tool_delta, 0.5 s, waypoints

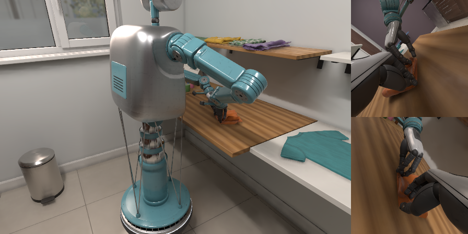R 244 521 1113, 9 99 12, 42 -14 89, 22, tips 15 28 124, 21 65 126, 4 65 125. L 232 533 1213, 18 94 -30, -32 34 88, 0, tips 11 -51 121, 20 -40 122, 4 -54 128. Base. Camera 1328, -1 41 91, 100 2 0

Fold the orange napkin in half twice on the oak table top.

R499496499509499496499t500500500i500500500m500500500 L500501502500500500500t509472483i498515490m500518490 B500500500
